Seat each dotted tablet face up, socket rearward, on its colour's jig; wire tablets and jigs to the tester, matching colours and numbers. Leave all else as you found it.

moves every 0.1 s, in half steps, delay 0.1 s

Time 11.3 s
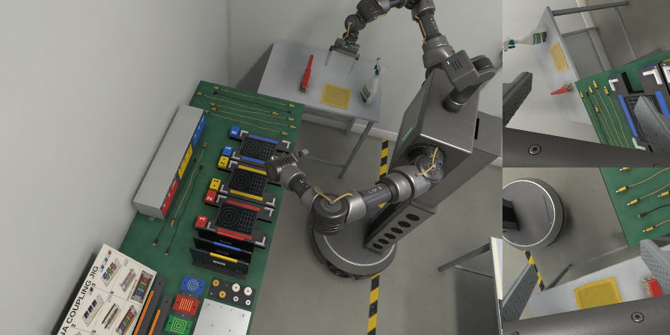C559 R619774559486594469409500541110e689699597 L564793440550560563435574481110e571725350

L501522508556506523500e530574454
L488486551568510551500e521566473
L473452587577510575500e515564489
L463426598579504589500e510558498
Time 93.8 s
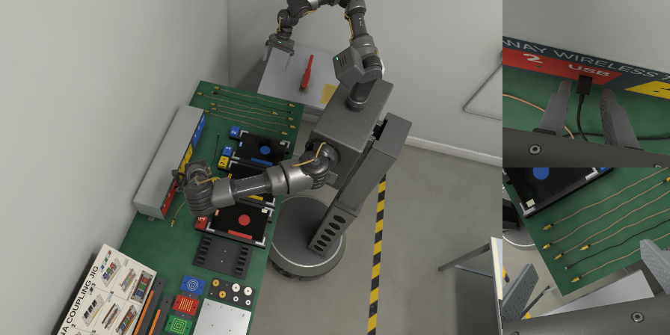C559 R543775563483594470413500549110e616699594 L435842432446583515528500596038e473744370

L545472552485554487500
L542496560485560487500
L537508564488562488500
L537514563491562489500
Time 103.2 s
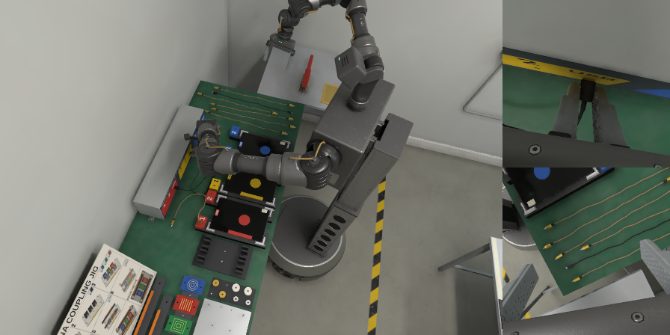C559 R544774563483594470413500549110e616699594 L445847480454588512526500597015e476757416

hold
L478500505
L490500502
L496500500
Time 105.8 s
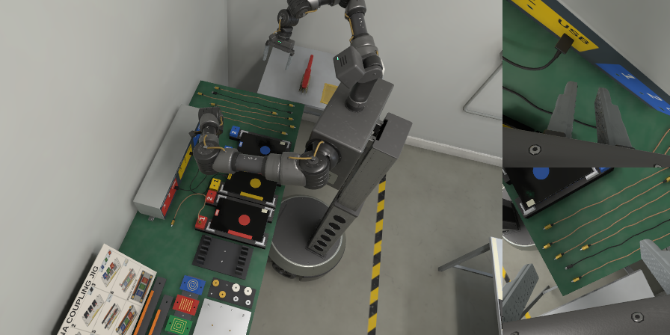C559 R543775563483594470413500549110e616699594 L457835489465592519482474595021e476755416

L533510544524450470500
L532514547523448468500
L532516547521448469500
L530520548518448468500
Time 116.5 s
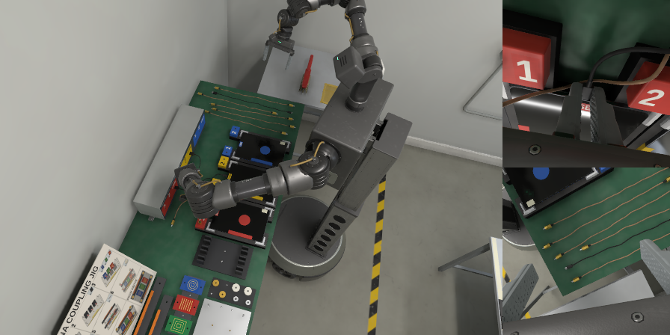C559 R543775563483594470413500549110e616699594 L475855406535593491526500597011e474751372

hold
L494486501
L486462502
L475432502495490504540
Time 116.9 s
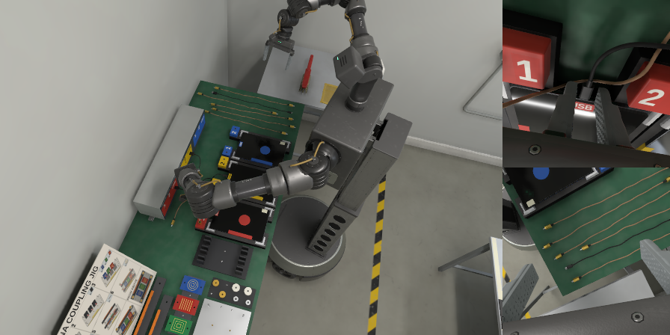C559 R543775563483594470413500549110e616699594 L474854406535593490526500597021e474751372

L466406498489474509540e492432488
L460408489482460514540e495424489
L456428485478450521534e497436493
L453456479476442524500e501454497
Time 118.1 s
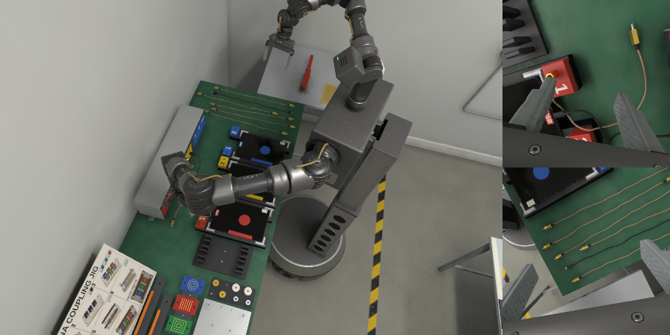C559 R543774563483594470413500549110e616699594 L448834397507598480428519567063e473735369

L447562484494442531500
L453570488496452526500
L464570492497468519500
L479552496499484512500
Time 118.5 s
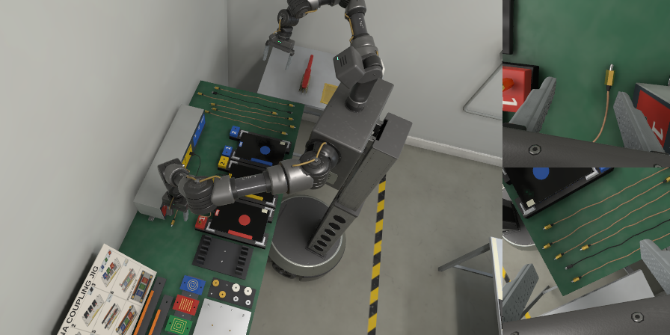C559 R543775563483594470413500549110e616699594 L438845393496597476405505532063e473744373

L491526500
L498504501501500502500
hold
hold
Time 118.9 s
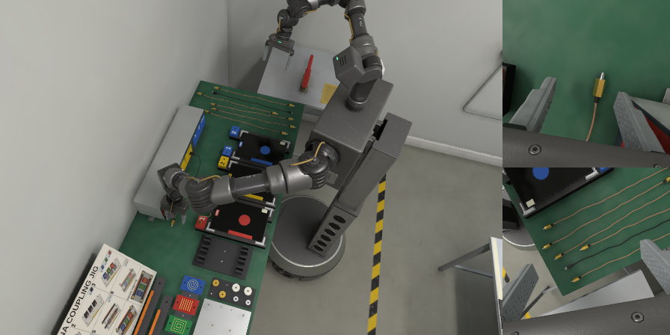C559 R543775563483594470413500549110e616699594 L434852393493597475403500525063e473749376

L500522500500500500500
L501542502500498500500
L501552502
L500542500
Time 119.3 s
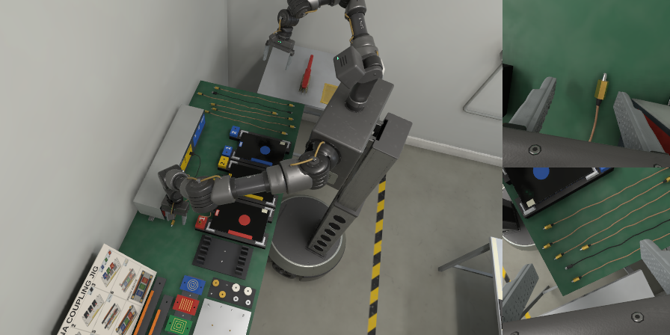C559 R543775563483594470413500549110e616699594 L435856393494597475403500525063e473751377

L500526500
hold
hold
L500500500500500500460
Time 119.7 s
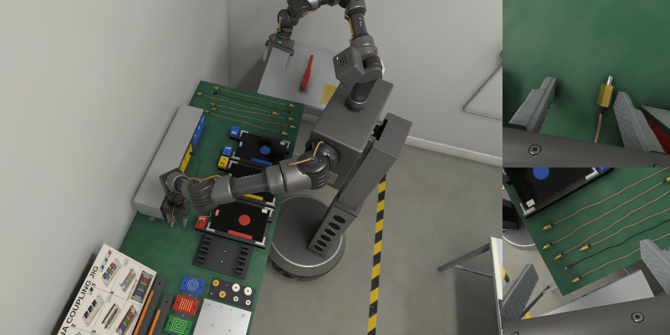C559 R543775563483594470413500549110e616699594 L435862393494597475403500524063e474756380

L500500500500500500460
L500500500500500500460
L500498500500500500460
L500500500500500500461
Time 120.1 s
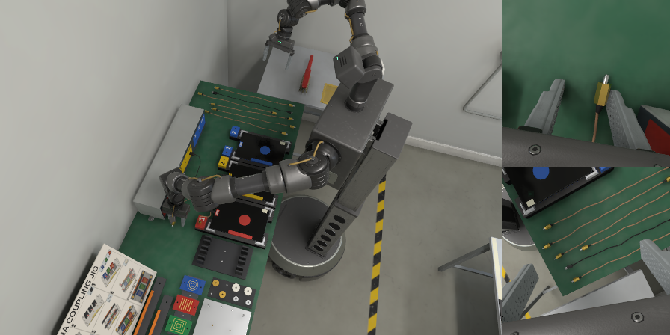C559 R543775563483594470413500549110e616699594 L435862393494597475403500524039e474756380

L502500499
hold
hold
hold
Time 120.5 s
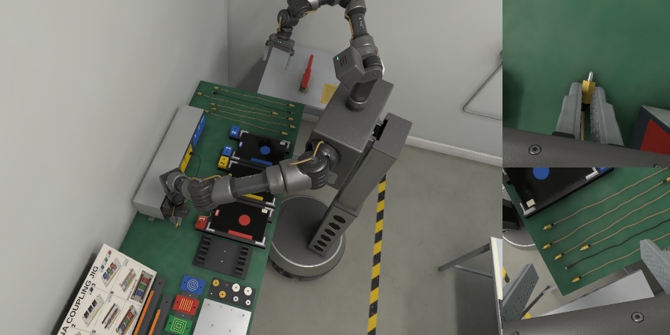C559 R543775563483594470413500549110e616699594 L435862393494597475403500524011e474756380

hold
L501476502502504499500
L501454502505512498500
L501446506512530497500
L505456506517546495500
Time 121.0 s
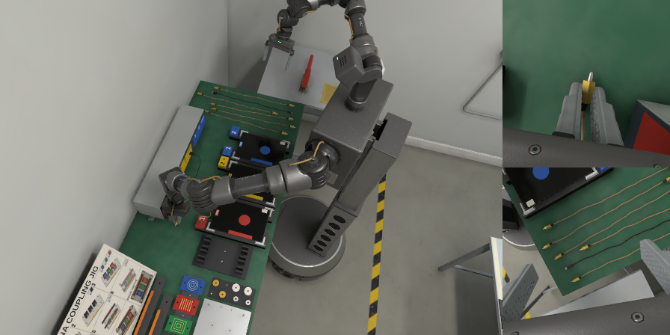C559 R543775563483594470413500549110e616699594 L435857394493597477404500528011e474752377

L506466508522556495500e510460434
L505474511524558496500e514466437
L503478512524560500500
L503482512523560503500
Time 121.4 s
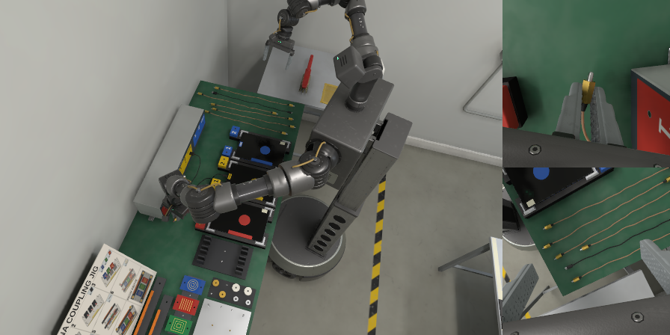C559 R543774563483594470413500549110e616699594 L436850395491599493420497560011e475744364

L503484512523560507500
L502486514522560510500
L501488513521560513500
L499490513522558514500
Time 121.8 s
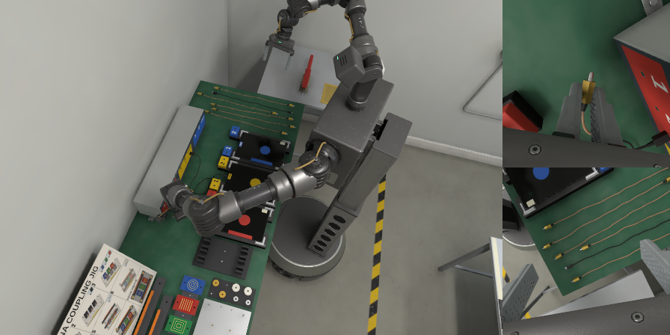C559 R543775563483594470413500549110e616699594 L436847398488598513452482586011e479742353

L498494514521558517500
L495498513520556520500
L490504513521554522500e512506482
L484508514519550522500
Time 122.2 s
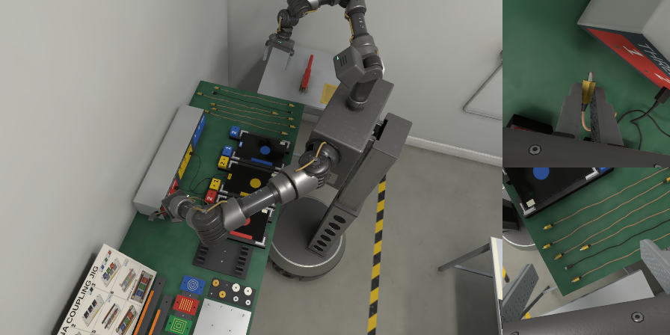C559 R543775563483594470413500549110e616699594 L435845401486594532493466594011e483742346

L472512517514536518500
L467514515507520510500
L476512511504510505500
L489504505
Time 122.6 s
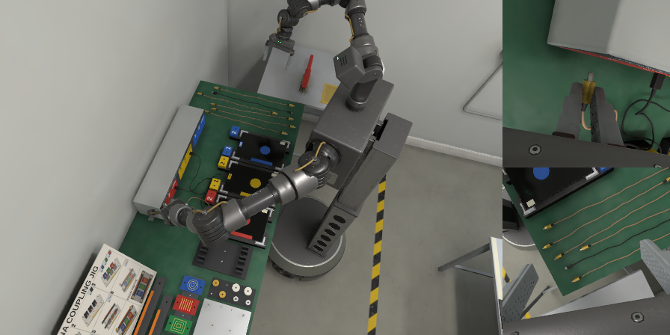C559 R543774563483594470413500549110e616699594 L431848404486588545522458588011e483745347

hold
hold
hold
L496500500
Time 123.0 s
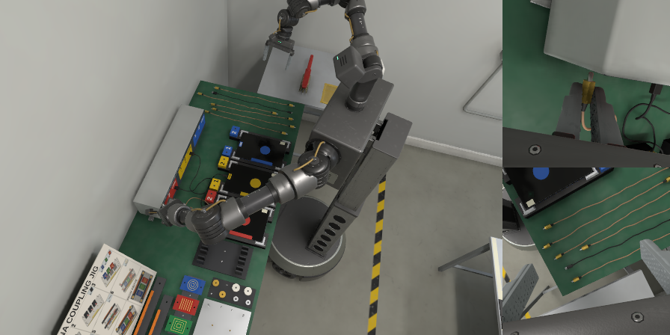C559 R543774563483594470413500549110e616699594 L429848404486587546524457587011e482746349

L489500500498498501500
L488500503
L486500504
L480498504
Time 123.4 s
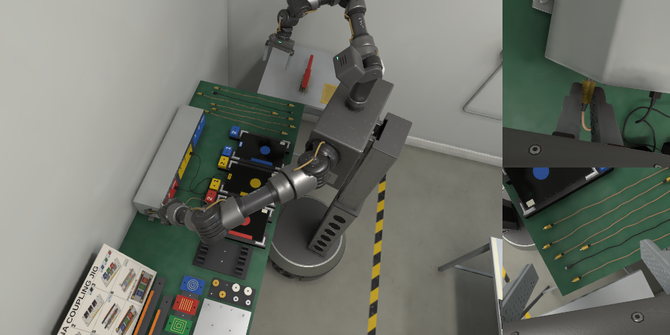C559 R543775563483594470413500549110e616699594 L428848404485588546523458588011e482746349

L473498508
L468498508
L470498507
L474498505502498504500
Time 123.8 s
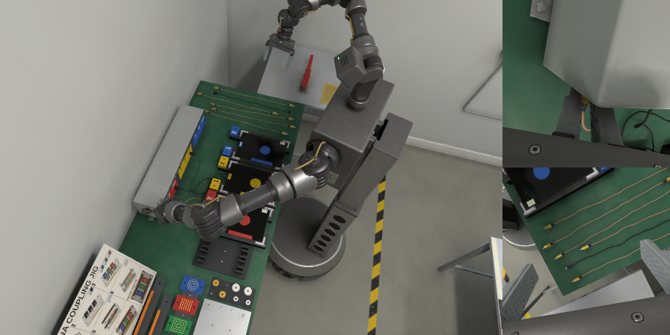C559 R544774563483594470413500549110e616699594 L425848405487588545523458588011e480747353

L476498504
R494502501 L484498503
L494496501
L496496502
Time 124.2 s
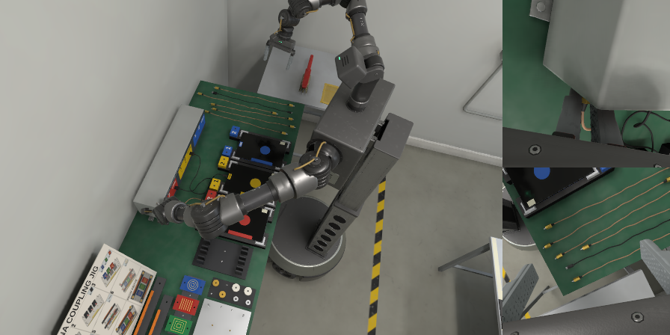C559 R544774563483594470413500549110e616699594 L425848405487588546523458588011e480747354

L496496500
R500500500
L496496502
hold
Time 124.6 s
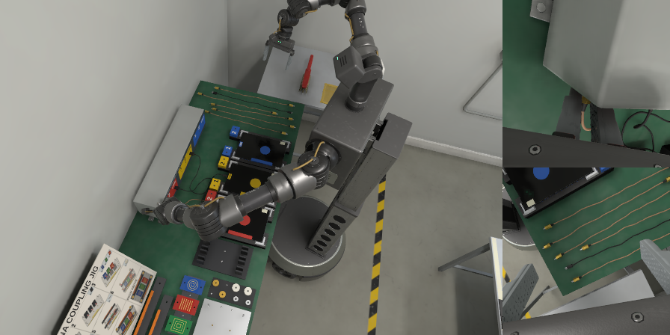C559 R543774563483594470413500549110e616699594 L425848405486588546523458588011e480747352

hold
L496496502501500502510
hold
hold
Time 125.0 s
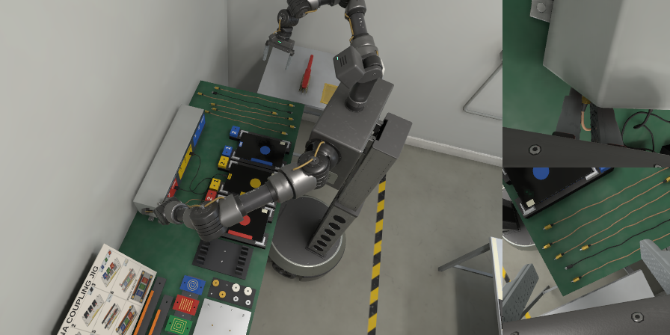C559 R543775563483594470413500549110e616699594 L425848405486588546523458588011e481747352

hold
R504510494500506496460 L501490493
R511528484499516487460 L505468482
R517554470501528478460 L509438472
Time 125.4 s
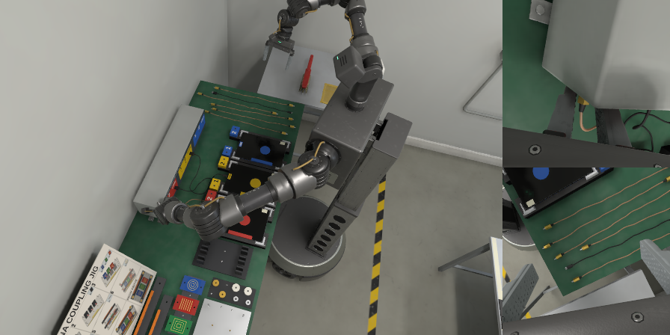C559 R544775563484594471414501550110e616699594 L425847405485588546523458588021e481746352

R523576459501540469460 L516412467
R526592449503548463460 L522398462
R528602446505552463460 L528394455e542440431
R531606442507552462463e417542486 L535396445e553452428
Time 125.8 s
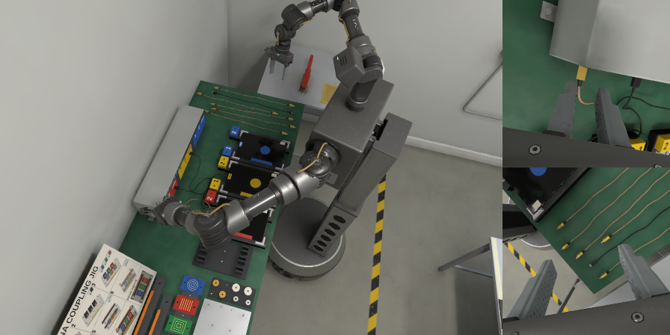C559 R548789555496596474431516571060e606704594 L428831399485588546523458588021e486737341

R532608444510552463500 L541404436e562470422
R530606445513552466500 L547412429e569484423
R529608443516552467500 L552418424
R528606446518550468500 L555424423
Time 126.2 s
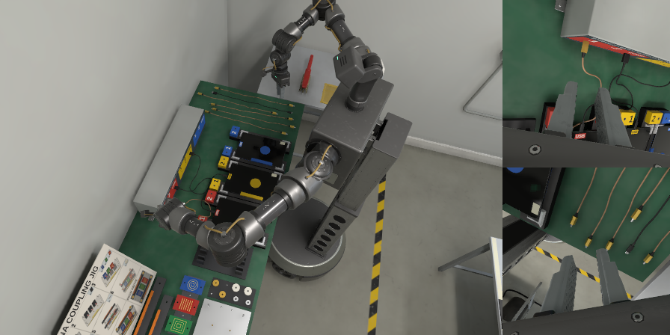C559 R554812544513597479467524591023e589715590 L436812386484588546523458588021e499730325

R528608446520550467500 L558430419
R527608448521548469500 L553442426
R527608453522546471500 L541458440
R522598462520540476500e443584446 L529474461
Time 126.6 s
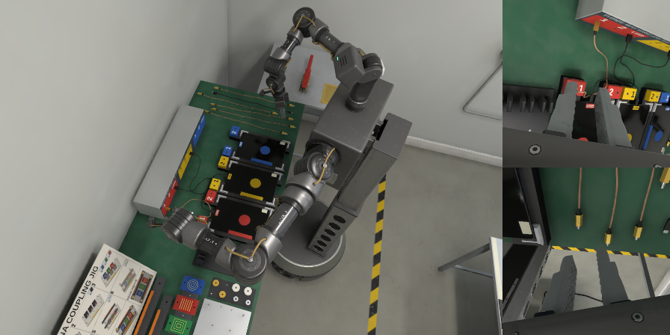C559 R560834533530594485506514599023e571733581 L447797370484587546523458588021e514733313

R514580472517528484500e460570454 L514488483
R507552486509516491500e479544472 L503496497
R504524494e492524488
hold
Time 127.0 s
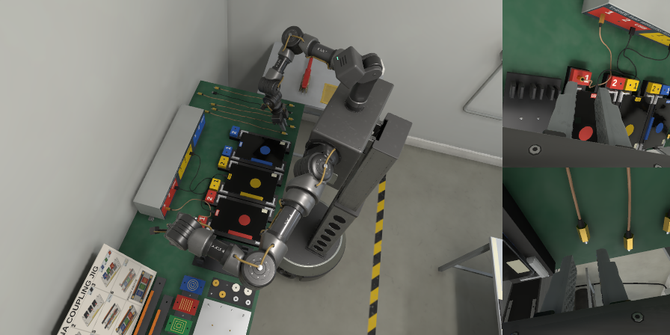C559 R563851526539591488528500596023e563748573 L451794365485588546523458588021e518735311

R500498500501500502500
hold
R500500500
R501504502
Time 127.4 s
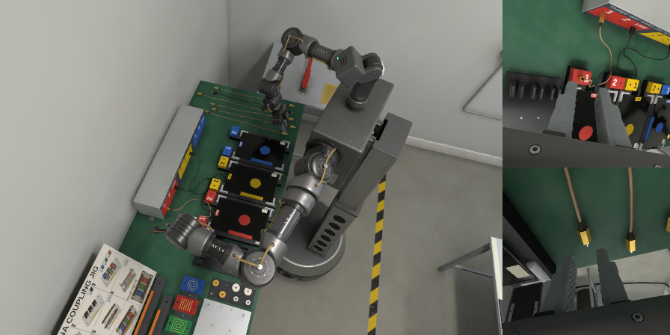C559 R563851526539591489529500596023e563748572 L451794365485588546523458588021e517735311

R501522502
R501540502501502502500
R500548500
R501544502
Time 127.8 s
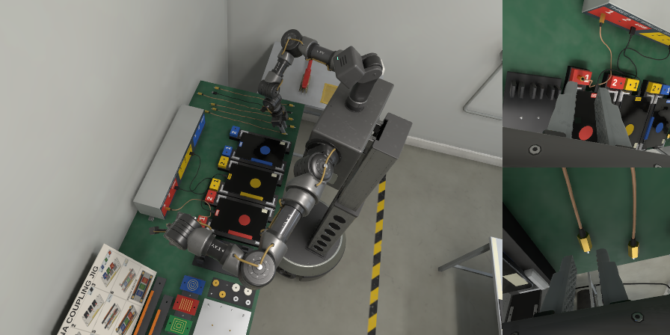C559 R563855526539591488529500596023e563751572 L451794365485588546523458588021e517735311

R500526500
R500510500
hold
R500500500500500500477
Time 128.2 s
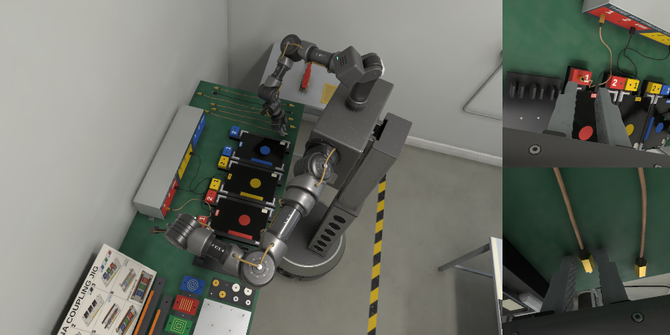C559 R563861527538592488529500596023e563755570 L451794365485588546523458588021e517735311

hold
hold
hold
hold
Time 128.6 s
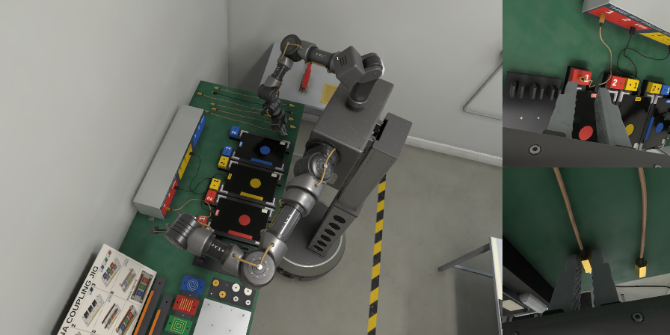C559 R563861527538592488529500596013e563756570 L451794365485588546523458588021e517735311

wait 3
R490474502499504503500
R476448504495508504500
R449422508491516510500
R425412509489522514500
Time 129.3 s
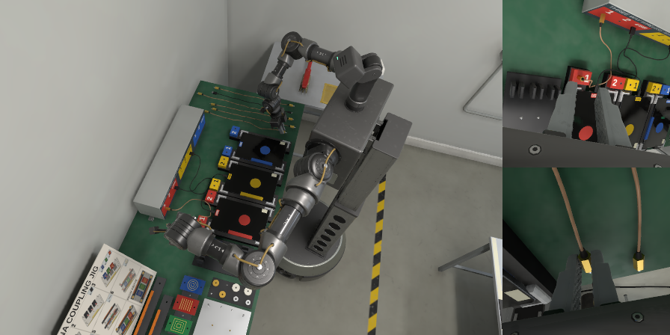C559 R561856527536592487532501595012e564752572 L451794365485588546523458588021e517735311

R409402512487528515500e524430533
R407402513485528515500e524432529
R407400513486530517500
R405400514486530517500
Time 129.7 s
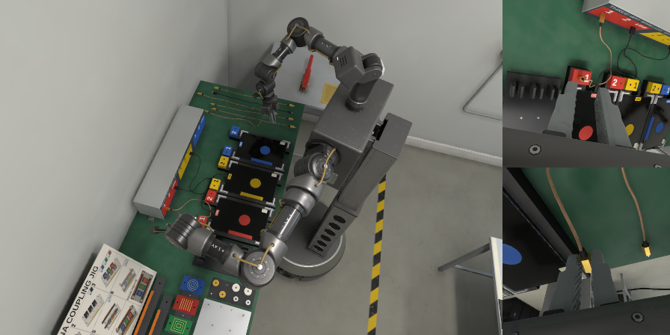C559 R544837529523593473547513587012e569738579 L451794365485588546523458588021e517735311

R405400514486530517500
R405400514486528517500
R405400514488528516500
R405402514488528516500
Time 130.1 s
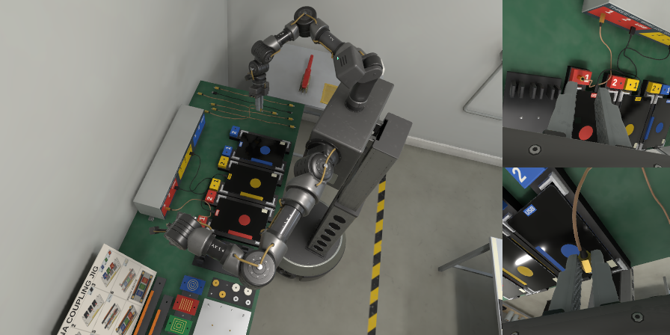C559 R525817532505592461562528574012e574728583 L451794365485588546523458588021e517735311

R404398514486530517500
R404398514486530517500
R404400516486528517500e497466493
R404400516486528517500
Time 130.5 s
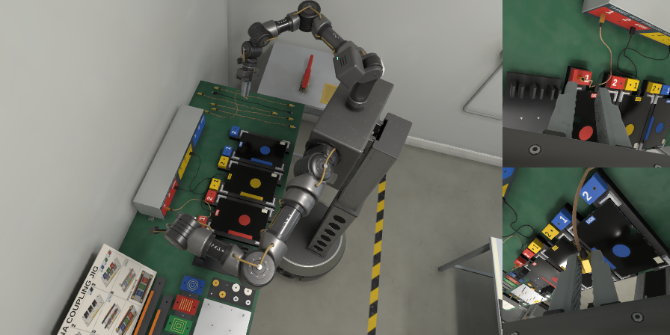C559 R505796534486587453571542556012e575722583 L451794365485588546523458588021e517735311

R404398514486530517500
R403398513487530519500
R404398514488530518500
R404398516488530516500
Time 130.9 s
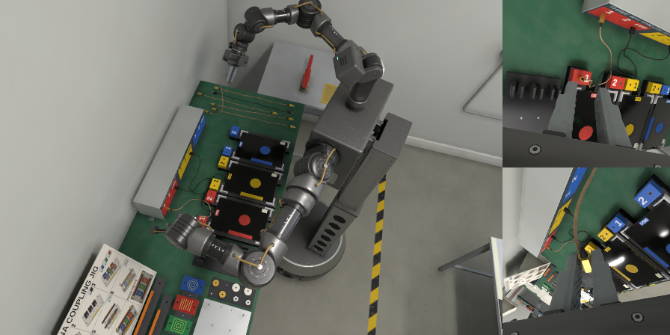C559 R485775537466579450575555537012e572716581 L451794365485588546523458588021e517735311

R405398514486528517500
R408402506486528517500
R428416475489524516500
R451436439492518512500
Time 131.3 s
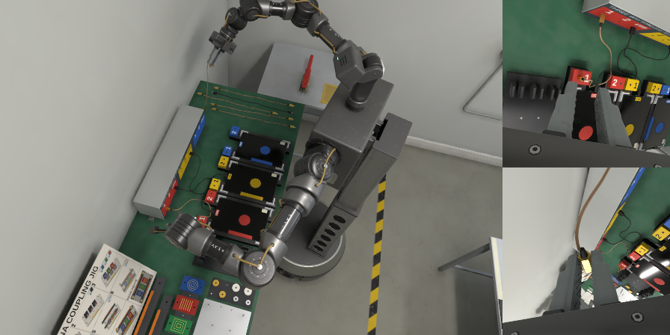C559 R466755540447570451573566516012e567711575 L451794365485588546523458588021e517735311

R481464412496510506500
R503484403e491498489
R514498399e491496489
R516500399
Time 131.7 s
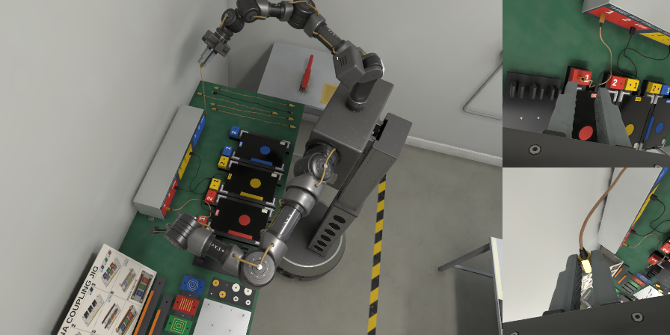C559 R460746524440565454571570507012e563710570 L451794365485588546523458588021e517735311

R514500399500500500500
R514500399
R515500401
R515502401
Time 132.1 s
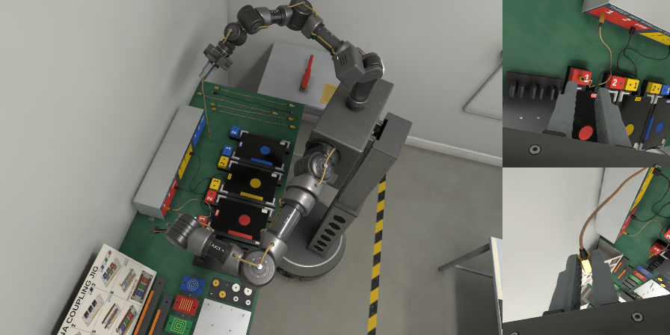C559 R463746504440565454571570507012e559709566 L451794365485588546523458588021e517735311

R514510399
R513526402
R511562416502498499500e468526464
R509596432505496496500e467544464
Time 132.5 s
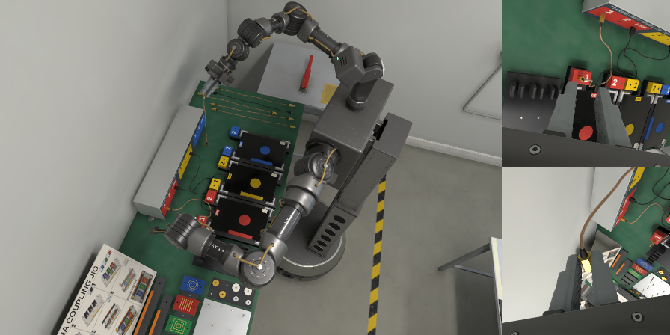C559 R466748483440565454571570507012e553710558 L451794365485588546523458588021e517735311

R509614432511490491500e459544448
R511612427519482485500e452530423
R513610420526478480500e452514401
R513610416530476478500
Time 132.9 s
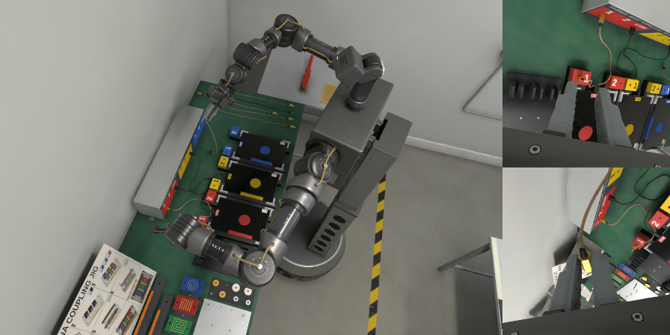C559 R468769469447572455574565517012e545717547 L451794366485588546523458588021e517735311

R513606416530472484500
R513604420532468494500
R511602427535460511500
R508594435535454524500
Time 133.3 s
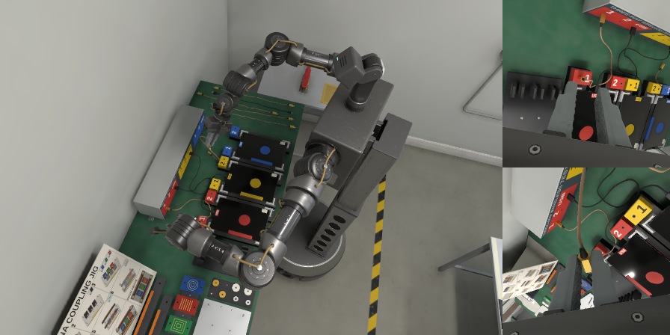C559 R471792452464586464574550545012e536722523 L450794365485588546523458588021e517735311

R506580445531452534500
R504566455525452541500
R503558462523452547500
R501548469519452548500e499542503 Le498500501
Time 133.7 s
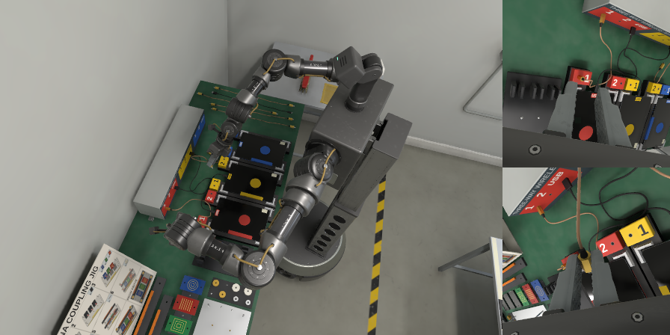C559 R472809439456585470543549576012e534728509 L451794365485588546523458588021e517735311

R502542471517452547500e502560519
R502540475517454547500e506582532
R502540475515456548500e510588533
R503540477514458546500e515586533
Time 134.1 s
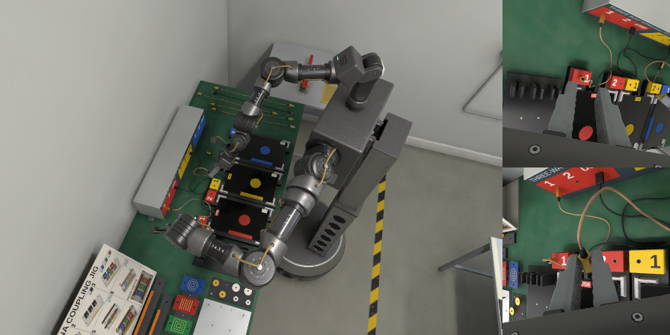C559 R472818433441572463498545589012e535740511 L451794365485588546523458588021e517735311

R503538477515458544500e518586527
R503540481514460542500e523586523
R502540484513462540500e524580515
R501544488513462540500e526576508
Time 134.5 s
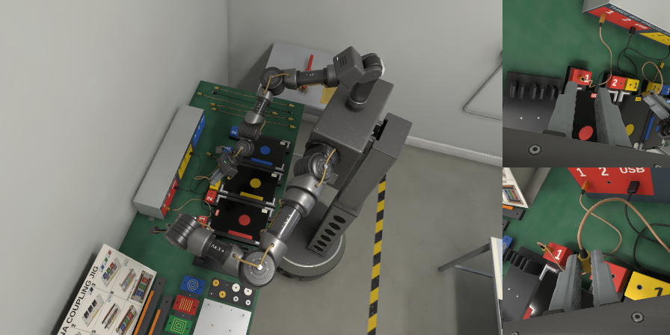C559 R473827428434557451461529587012e538757516 L451794365485588546523458588021e517735311

R499548492513464538500e529576502
R497552499511468535500e531574497
R499554503510474526500e532568492
R501550502506482519500e529560487
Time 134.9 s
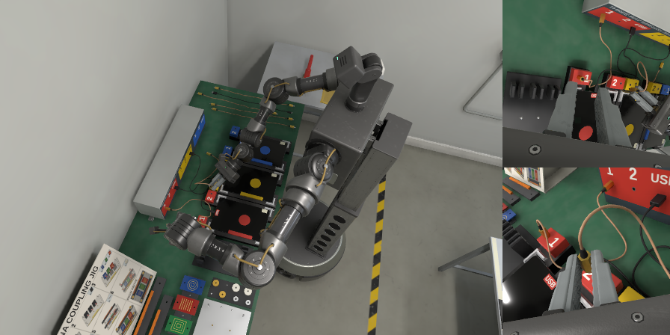C559 R472836426434544439435508576012e544772516 L451794365485588546523458588021e517735311

R500532500e518536487
Re508514494
hold
hold
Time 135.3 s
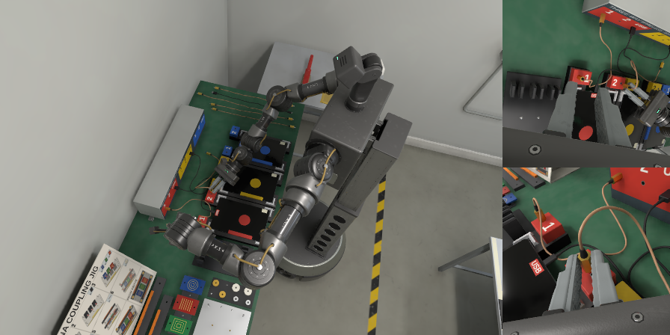C559 R472844426436540435429500570012e548781514 L451794365485588546523458588021e517735311

hold
hold
R498504501
R498510501e507514497
R500514500e511520495
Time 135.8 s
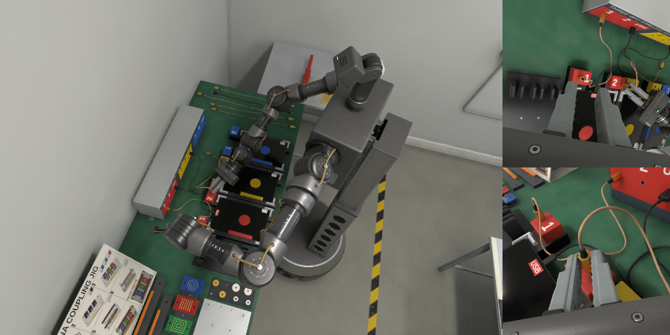C559 R472844426436541435429500571012e548781514 L451794365485588546523458588021e517735311

R501516502e513520494
R499518503e513520490
R501528502e516526486
R503534501e515526485
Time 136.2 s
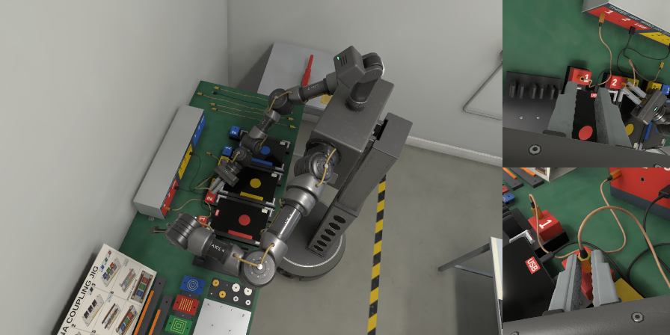C559 R472846427435539435429500571012e550784513 L451794365485588546523458588021e517735311

R502534499e511520486
R502534499505498496500e508512488
R502522499e502504495
R502512499
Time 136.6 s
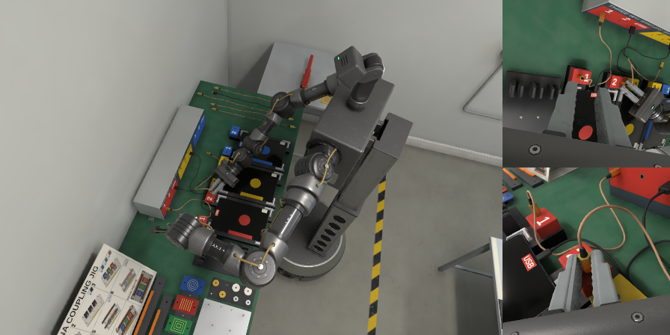C559 R472848427434537434429500571012e552788512 L451794365485588546523458588021e517735311

R502502499
R504500498
hold
hold
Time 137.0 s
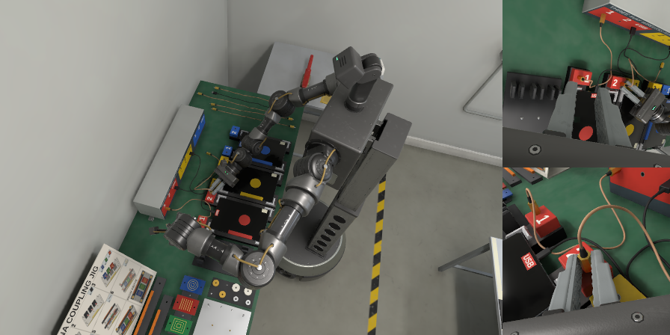C559 R472848427435540435429500570012e552787513 L450794365485588546523458588021e517736311

hold
hold
R500500500500500500500
hold
hold
